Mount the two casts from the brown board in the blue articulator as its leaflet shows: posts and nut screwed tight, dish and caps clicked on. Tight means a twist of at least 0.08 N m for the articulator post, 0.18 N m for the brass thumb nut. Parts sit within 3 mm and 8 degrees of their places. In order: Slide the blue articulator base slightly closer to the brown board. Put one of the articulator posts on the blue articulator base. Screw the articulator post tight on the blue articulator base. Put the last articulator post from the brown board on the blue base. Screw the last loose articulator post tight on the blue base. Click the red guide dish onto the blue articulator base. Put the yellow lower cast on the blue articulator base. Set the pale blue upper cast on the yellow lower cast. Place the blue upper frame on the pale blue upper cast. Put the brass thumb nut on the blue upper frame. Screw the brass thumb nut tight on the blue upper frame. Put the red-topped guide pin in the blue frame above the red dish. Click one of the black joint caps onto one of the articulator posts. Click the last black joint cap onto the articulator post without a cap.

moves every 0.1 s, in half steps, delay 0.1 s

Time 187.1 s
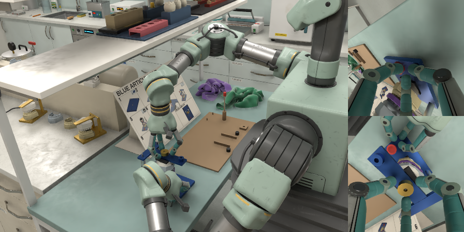C529 R479654471500600500402500521038t500473646i523514646m477514646e527575518 L489683454528574561469567433011t500513646i512493646m488493647e491667356

Rt500503500i497498500m503498500
Rt500509500i496498500m508495500
Rt500504500i496498500m505497500
Rt500504500i496498500m504498500
Rt500503500i496498500m503498500 Lt500517505
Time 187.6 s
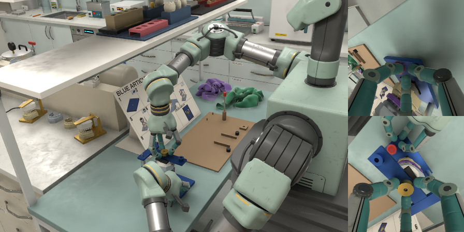C529 R479654471501600500402501522028t500479646i520512646m482511646e527575518 L489683454528574561469567433011t500513646i512493646m488493647e491667356

Rt500500501i499500500m500499500
R503498500t500507497i491495496m509494496 Lt500517506
Rt500512494i485491492m516491491
R503498500500508500500t500514492i483490490m518490489
R503498500500546500500t500514493
R503498500500590500500m516489490
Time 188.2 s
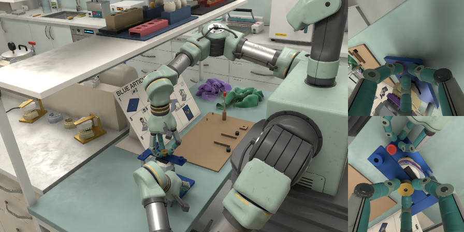C529 R479654471501600500403501522021t500481646i516510645m485510646e527575518 L489683454528574561469567433011t500513646i512493646m488493647e491667357

R503498500501622501500t500515493i482489489m518487489e500522508
R503498500501632501500
R503500500501634501500t500518491i479487487m521486486
R503498500499634501500t500520489i476486484m524484483
R503498500499634501500t500523487i474484481m526483480
